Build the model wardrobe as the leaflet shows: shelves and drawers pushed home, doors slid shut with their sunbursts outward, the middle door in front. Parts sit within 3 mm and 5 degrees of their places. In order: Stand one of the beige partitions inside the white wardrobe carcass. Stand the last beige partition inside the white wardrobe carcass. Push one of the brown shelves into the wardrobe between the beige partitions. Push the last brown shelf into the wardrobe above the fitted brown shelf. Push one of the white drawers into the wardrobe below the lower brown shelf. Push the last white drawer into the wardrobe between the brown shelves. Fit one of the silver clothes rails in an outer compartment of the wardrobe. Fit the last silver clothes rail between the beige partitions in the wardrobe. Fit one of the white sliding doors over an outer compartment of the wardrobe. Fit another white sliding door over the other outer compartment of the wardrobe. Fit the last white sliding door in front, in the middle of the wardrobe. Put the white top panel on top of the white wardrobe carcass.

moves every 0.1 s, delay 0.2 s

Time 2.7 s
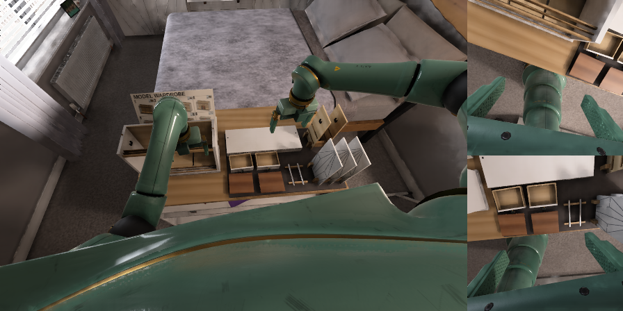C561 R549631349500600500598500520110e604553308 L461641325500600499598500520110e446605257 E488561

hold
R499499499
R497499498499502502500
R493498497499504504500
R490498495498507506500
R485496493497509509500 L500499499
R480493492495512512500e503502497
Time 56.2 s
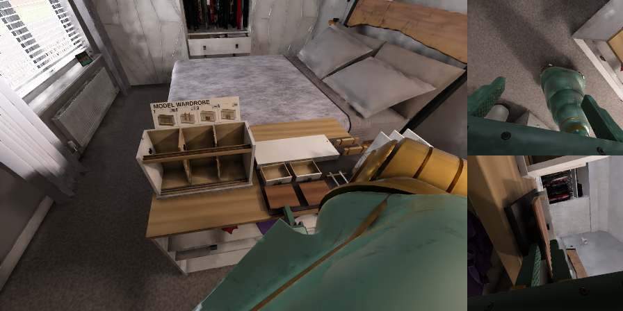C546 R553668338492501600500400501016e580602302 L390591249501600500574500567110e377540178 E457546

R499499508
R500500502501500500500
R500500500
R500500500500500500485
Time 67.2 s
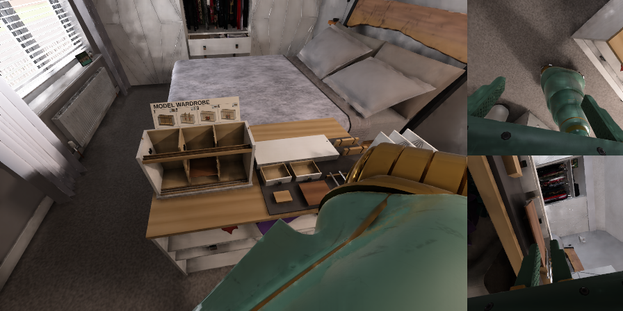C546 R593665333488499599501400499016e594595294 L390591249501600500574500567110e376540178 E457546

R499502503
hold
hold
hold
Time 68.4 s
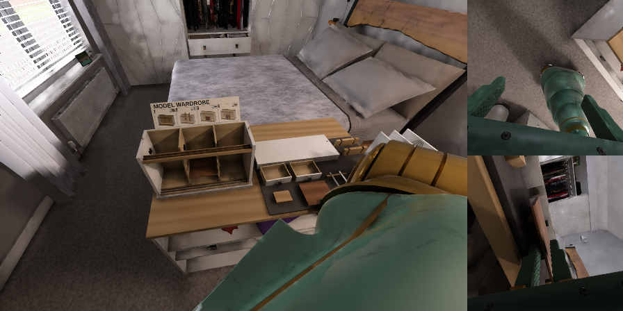C546 R592668345489499599501400500016e590597298 L390591249501600500574500567110e377540178 E457546

R500499500500500500500
R500500500500500500484
R500500500500500500500
hold
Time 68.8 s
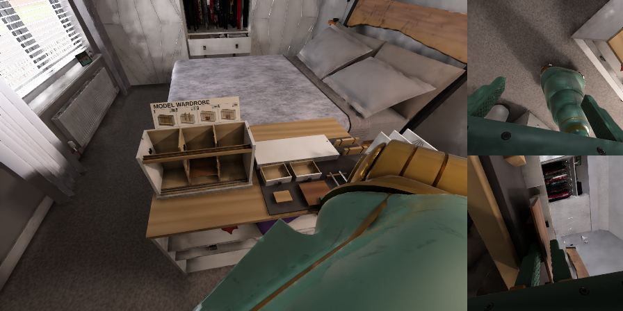C546 R591668347489500599500400500014e590596299 L390591249501600500574500567110e377540178 E457546

hold
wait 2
R500490499
R497479499
R487476499
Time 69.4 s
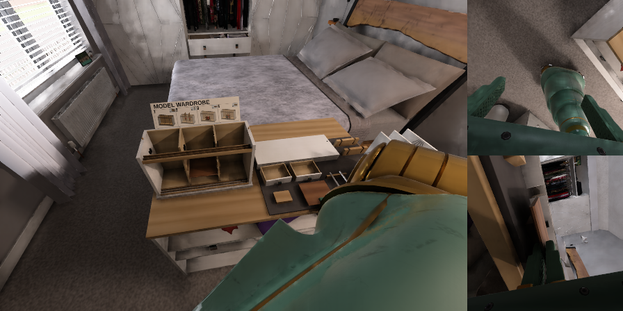C546 R591668347489500599500400500005e590597299 L390591249501600500574500567110e377540178 E457546

R475478497501499500500e505483517
R460483495
R450489494501498500500
R445491493
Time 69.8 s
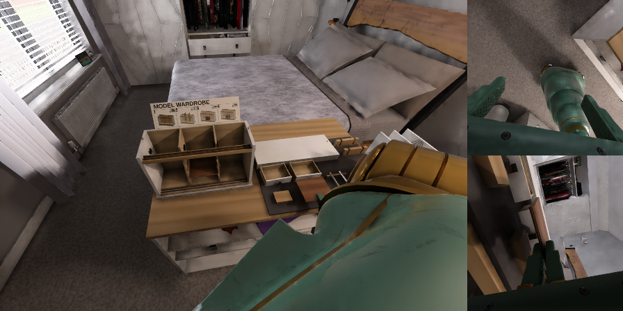C546 R584659346489501599500400501005e594588305 L390591249501600500574500567110e376540178 E457546

R445491493
R444491493501498501500
R444491493e483511506
R445491492500498500500e480512507
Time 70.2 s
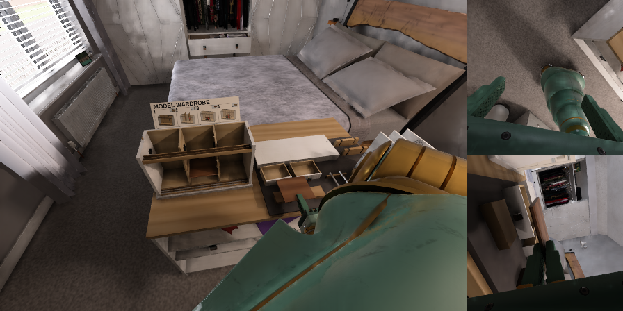C546 R561655343487501599500400501005e591589309 L390592249501600499574500567110e376540178 E457546

R445492492500498500500
R445492493
R445491493501498500500
R445491493
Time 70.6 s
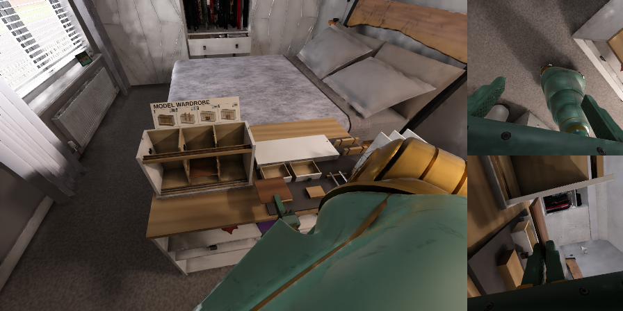C546 R537651340485500599500400500005e584594311 L390591249501600499574500567110e377540178 E457546

R445491492500498500500e469515503
R445491492e466514503
R445491493500498500500e464513501
R445491493e463512498
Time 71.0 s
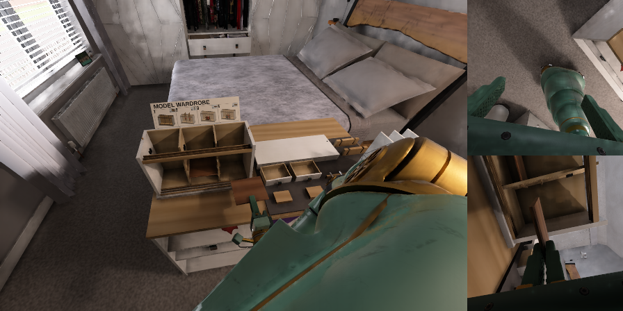C546 R514647337483500599500400500005e572600312 L390591249501600499574500567110e377540178 E457546

R446491493500498500500e461511498
R447492495e461508499
R451493499e462505500
R461495506500499501500
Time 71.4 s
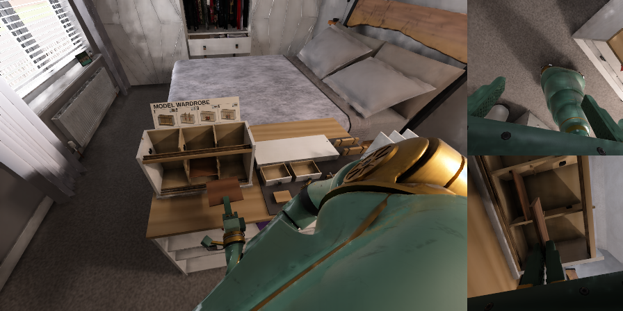C546 R491644335482500598500400500005e556606311 L390591249501600499574500567110e377540178 E457546

R472498513
R483501520
R490502522
R495501514
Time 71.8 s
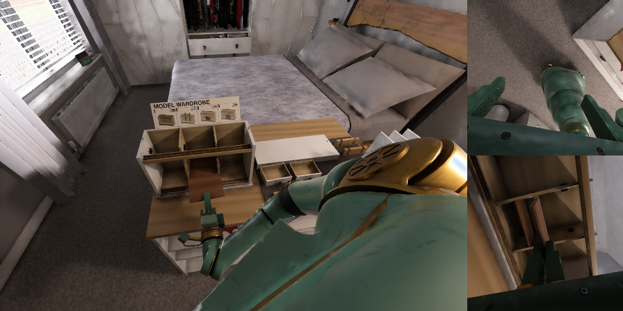C546 R475642338481499598501400500005e543607312 L390591249501600500574500567110e377540178 E457546

hold
hold
hold
R501500505500499500500
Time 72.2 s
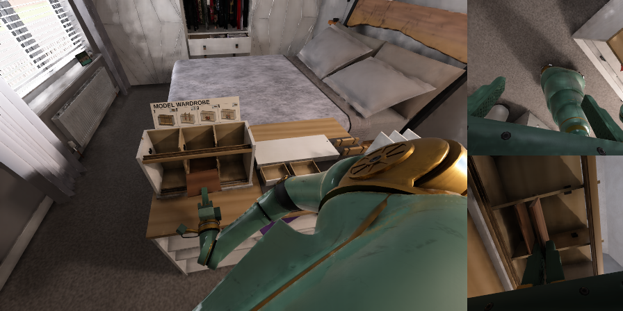C546 R473643343480500598501400500005e540605315 L390591249501600500574500567110e377540178 E457546

R501500510
R501500511
R501500510
R501500509
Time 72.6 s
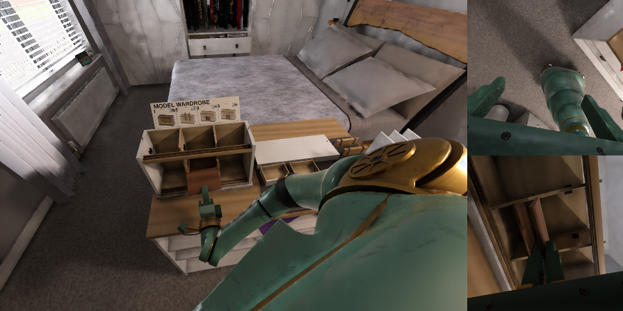C546 R473643346480500598501400500005e540604316 L390591249501600500574500567110e377540178 E457546

R499500510500502500500
R496499512500505500500
R493500514500506500500e484498499
R492500520500505500500e483495503
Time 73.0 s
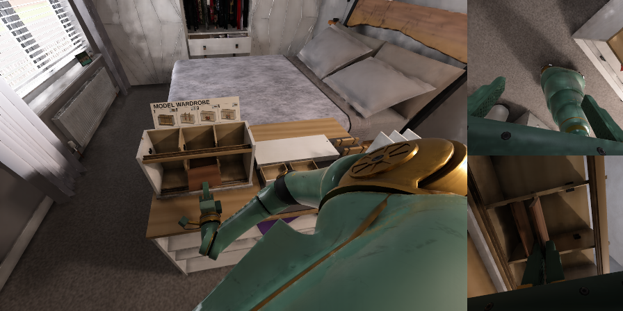C546 R473643350481500598501400500005e540603318 L390591249501600500574500567110e377540178 E457546

R492500526500503500500
R494500532
R494500534
R495500532
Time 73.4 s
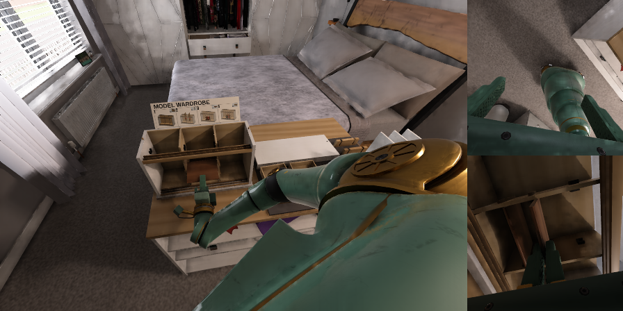C546 R470644360488499599501400499005e533601318 L390592249501600499574500567110e377540178 E457546

R496500526
R498500515
hold
hold
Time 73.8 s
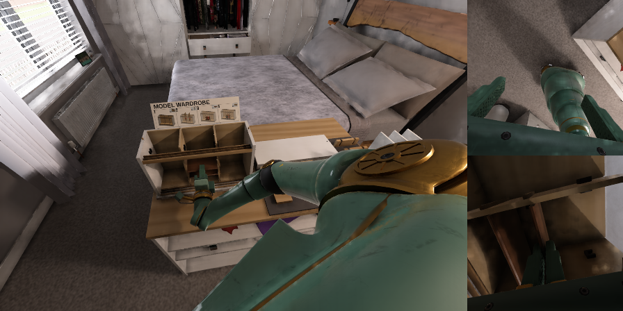C546 R468644373488499599501400500005e530597322 L390592249501600500574500567110e377540178 E457546

R500499499500501500500
hold
hold
hold
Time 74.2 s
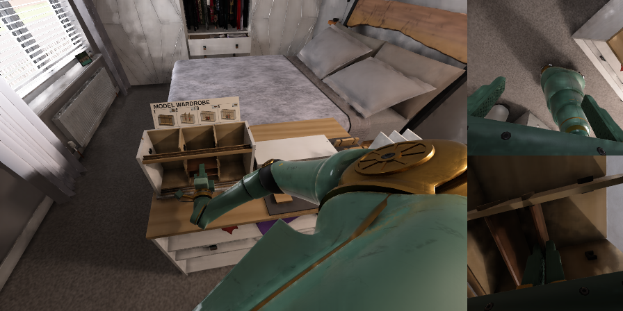C546 R468644373489500599501400500005e529597322 L390592249501600500574500567110e377540178 E457546

R500500501
R500500503
R499499504
R499499504
hold
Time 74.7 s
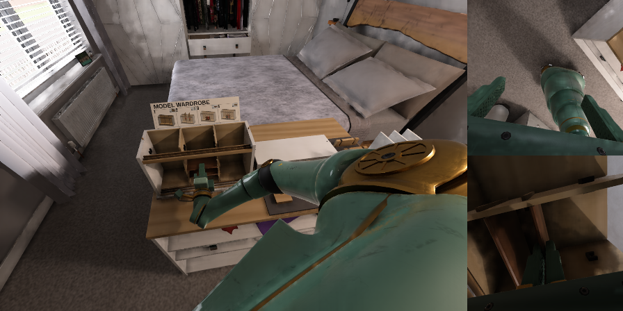C546 R468644374489500599500400500005e529597322 L390592249501600500574500567110e377540178 E457546

R500499500
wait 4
R501500500
R501500500500500500514
R501500500500500500511
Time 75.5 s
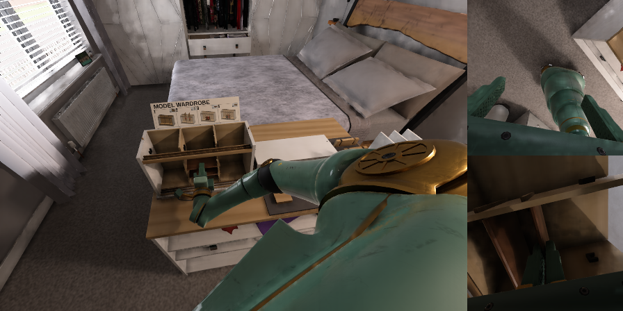C546 R467644374489500599500400500005e529597323 L390592249501600500574500567110e377540178 E457546

R500499499
R501499490
R504500478500500500520
R507501467
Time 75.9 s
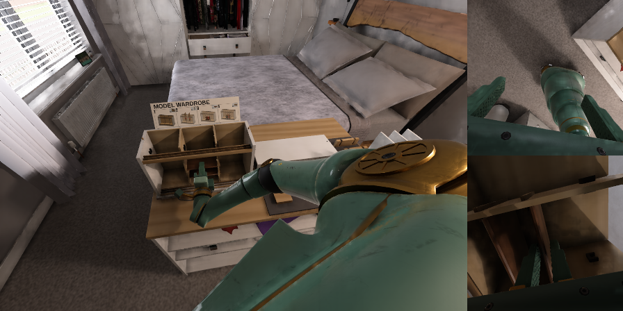C546 R467644374489500599500400500016e529597323 L390592249501600500574500567110e377540178 E457546

R510500460499501501500
R518501458497502505500
R528503461495504510500e527514486
R535504472493505513500e531510489
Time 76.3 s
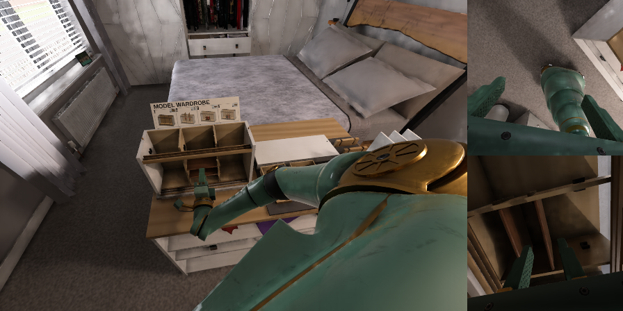C546 R470644362489501599501400501036e533601319 L390592249501600500574500567110e377540178 E457546

R535504484492506515500e532505492
R535504494492506515500
R534505499492506515500
R533505502492506515500
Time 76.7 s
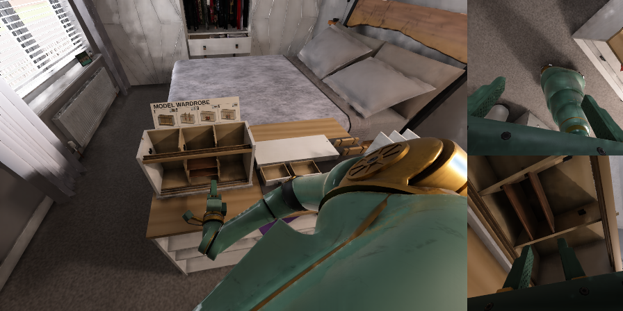C546 R483646349494510599519402511036e546605314 L390591249501600500574500567110e377540178 E457546

R532505504491506515500
R532505505491506515500
R532505504491506515500e528488505
R532505504491506514500e527486506
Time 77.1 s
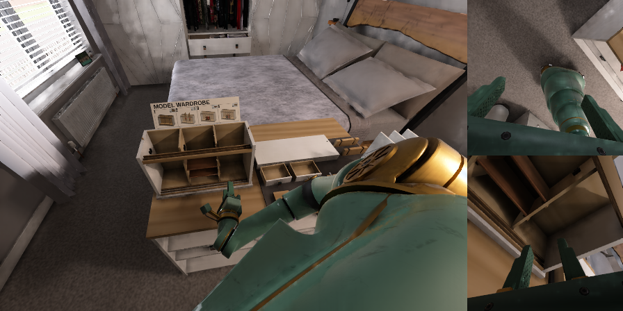C546 R497648350499522598541411520036e560603314 L390592249501600500574500567110e377540178 E457546

R532505505491506514500e528484506
R532505505491506515500e528482505
R532504504491506515500e527479506
R531504504491506515500e525477507
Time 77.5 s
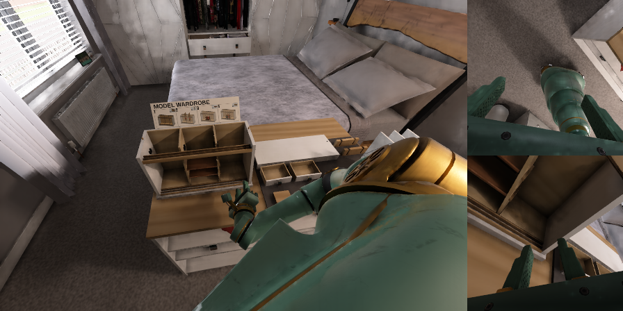C546 R510650351501535594561426527036e572597316 L390591249501600500574500567110e377540178 E457546

R531505504491506514500
R531505504491506514500
R531504504491506515500
R531504504491506515500
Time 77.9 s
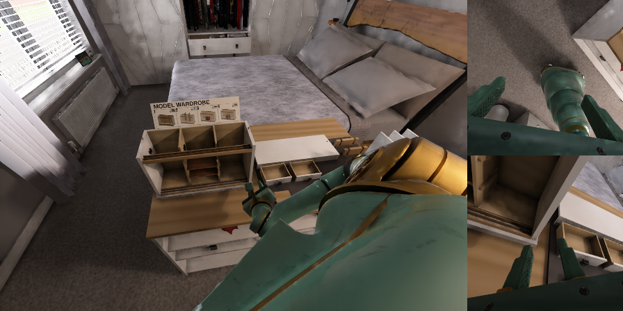C546 R524652353500547588578445529036e583588319 L390591249501600500574500567110e377540178 E457546

R531504504491506514500
R530505504491506514500
R530505504491506515500
R530508506491506515500
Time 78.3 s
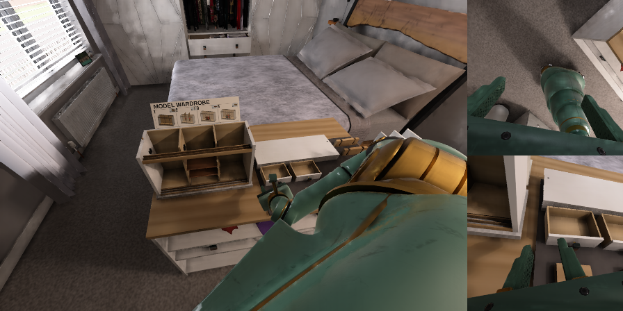C546 R537654355496557582590468528036e592575321 L390591249501600500574500567110e377540178 E457546

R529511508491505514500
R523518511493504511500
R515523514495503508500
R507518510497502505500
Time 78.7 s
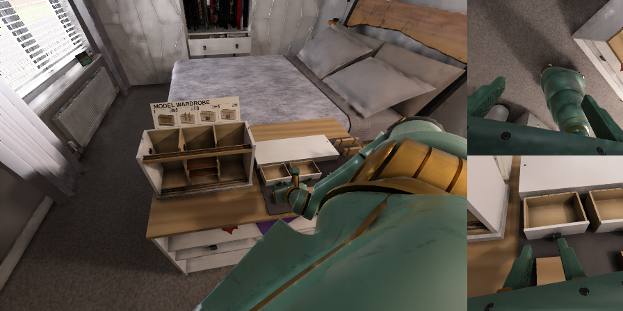C546 R549658357488566574597492522036e597563323 L390591249501600500574500567110e377540178 E457546

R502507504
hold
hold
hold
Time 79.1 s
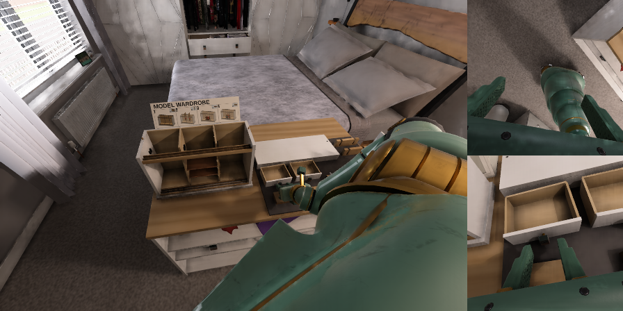C546 R553665361485568572598501519036e597564322 L390591249501600500574500567110e377540178 E457546

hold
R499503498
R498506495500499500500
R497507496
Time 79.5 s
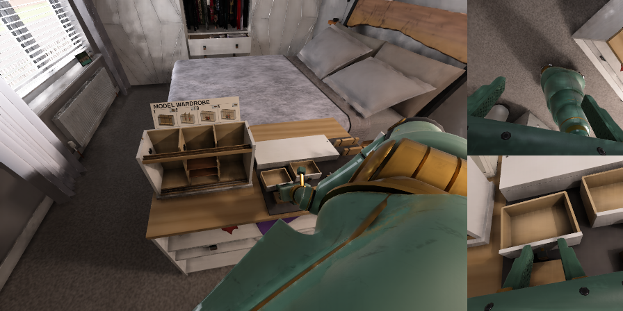C546 R553665361485568572598501519036e597564322 L390591249501600500574500567110e377540178 E457546

R497506498500499499500
R497504500
R499501500500499500500
hold
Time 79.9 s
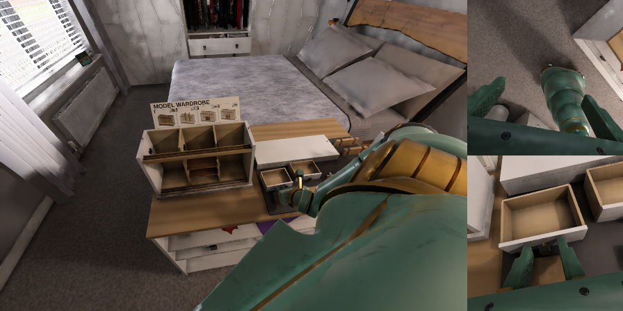C546 R552668360485568571598500521036e597567321 L390591249501600500574500567110e377540178 E457546

R501500500500500500464
hold
hold
hold
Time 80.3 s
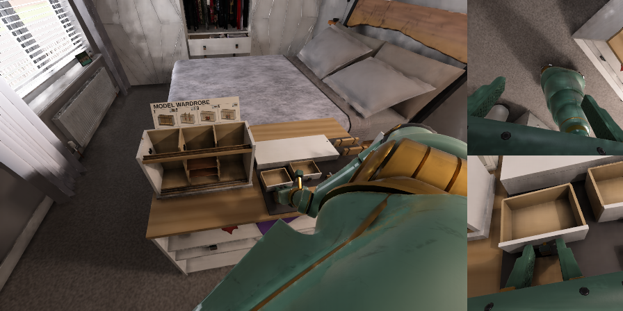C546 R552668360484568571598500521016e597568321 L390591249501600500574500567110e377540178 E457546

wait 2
R500488498
R500478495
R500477485500501500500
R498482473500503500500
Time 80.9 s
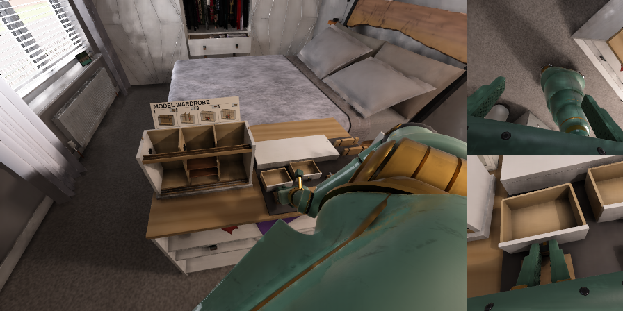C546 R552666360484568571598500521014e597566322 L390591249501600499574500567110e377540178 E457546

R490489462501503500500
R478496458501503500500e497521494
R463499464500503501500e490533493
R452499476
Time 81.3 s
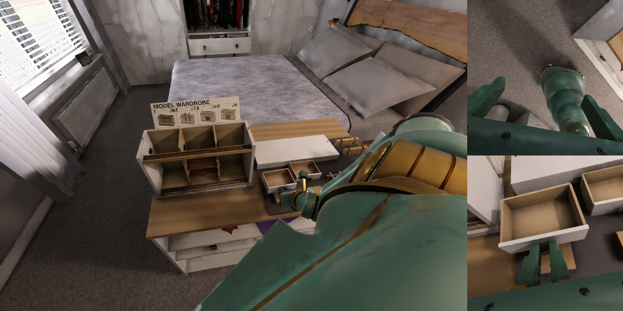C546 R550658350487569572598500518014e599562322 L390591249501600500574500567110e377540178 E457546

R446500484500501500500
R444500488
R443499490
R444499490e466539491
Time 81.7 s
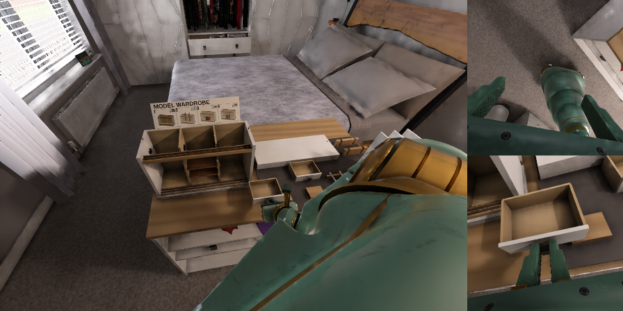C546 R532658338489569572599500515014e593578318 L390592249501600499574500567110e377540178 E457546

R444499490e461536491
R443499491
R444499491
R446500491
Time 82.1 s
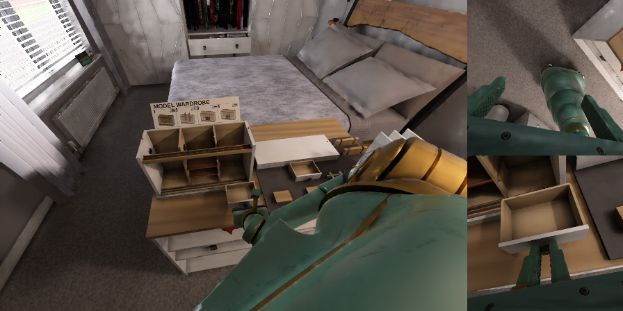C546 R508658334489568572599500515014e579595314 L390591249500600499574500567110e377540178 E457546

R449500493e455520490
R455502496e459513495
R466506502500499501500e468506499
R478509508e479501502
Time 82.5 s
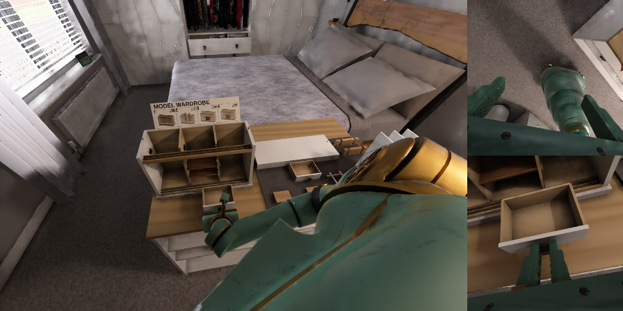C546 R485658331489568572599500515014e560607308 L390592249501600500574500567110e377540179 E457546

R490506507e489499503
R498502502
hold
hold
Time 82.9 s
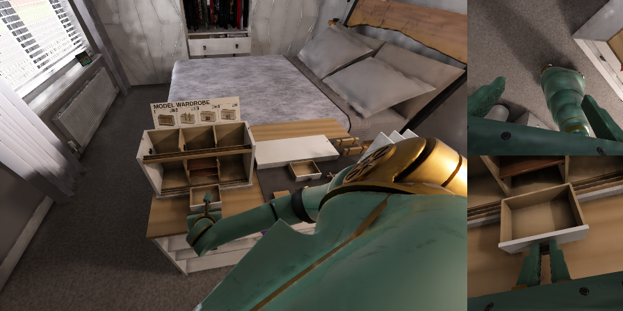C546 R474661333489568572599501515014e549609308 L390592249501600500574500567110e377540178 E457546

R499502510
R497503520
R497503524
R497502523
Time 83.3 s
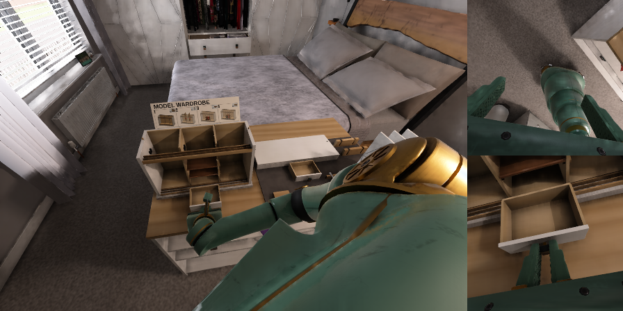C546 R474662335488568572599501515014e549608309 L390592249501600500574500567110e377540179 E457546

R498501519
R498499516
R497499518e495494510
R496500523e493492513
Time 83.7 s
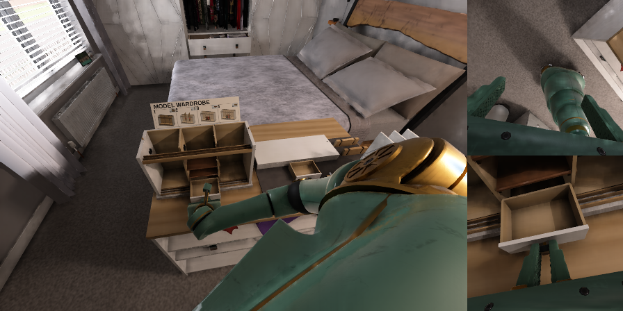C546 R472663344488568572599501515014e548606313 L390592249501600500574500567110e377540178 E457546

R496500529
R495500532
R495499532500500500500
R495499529
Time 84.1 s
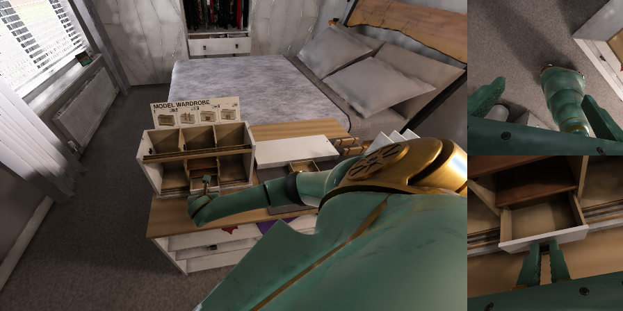C546 R471663354488568572599501515014e546603318 L390592249501600500574500567110e377540178 E457546

R496500525
R497500520
R499499511
hold
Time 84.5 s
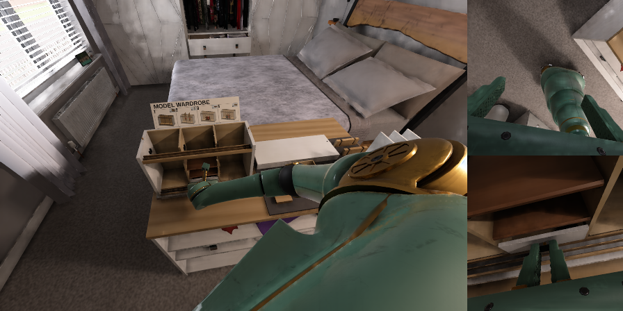C546 R469663367489569572599500515014e542599322 L390591249501600500574500567110e377540178 E457546

hold
hold
hold
R500500500
R500501500
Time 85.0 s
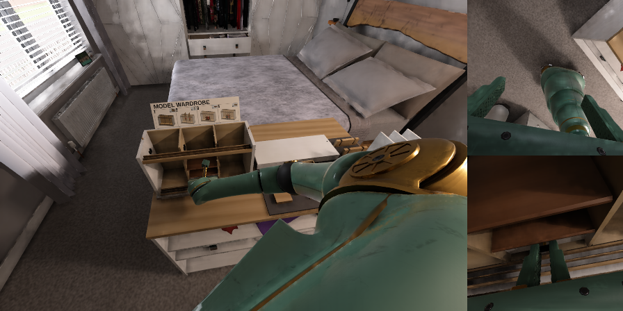C546 R468663370488569572599501515014e542599323 L390591249501600500574500567110e377540178 E457546

R500503501501500500500
R500504502501500500500
R500499500
R501499500499500500500
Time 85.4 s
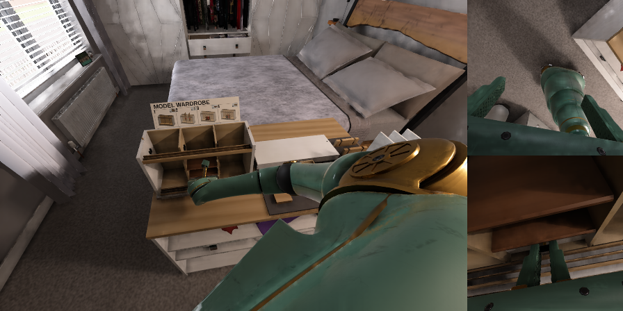C546 R468664370489568573599500515014e541599323 L390591249501600500574500567110e376540179 E457546

hold
hold
hold
hold
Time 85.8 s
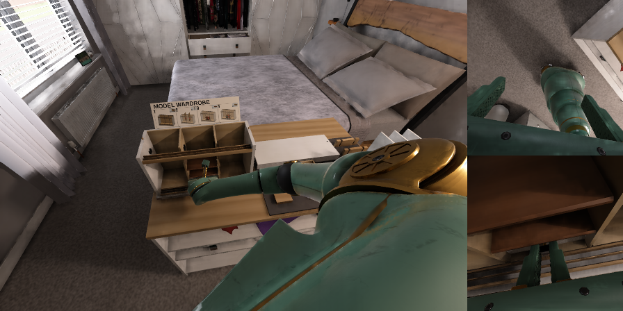C546 R468663370489568572599501515014e541599322 L390592249501600499574500567110e377540178 E457546

hold
R500499501
R499499503
R499499505
